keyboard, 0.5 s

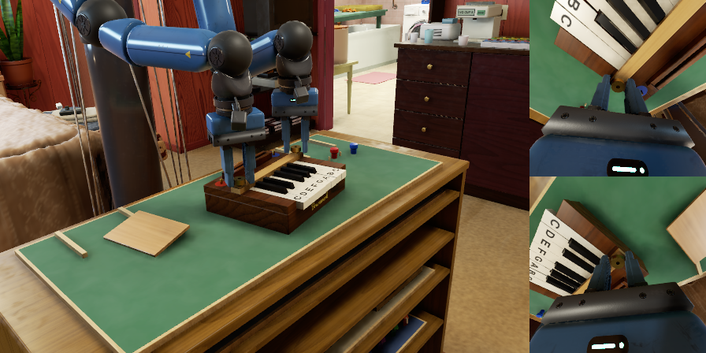R -62 326 792, 0 100 0, -95 0 -33, 28. L 53 328 960, 0 100 0, -99 0 10, 28. Base. Camera 423, -2 38 92, 100 5 0

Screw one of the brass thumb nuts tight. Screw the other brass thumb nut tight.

R> w1 q2 x28 L> q2 x28
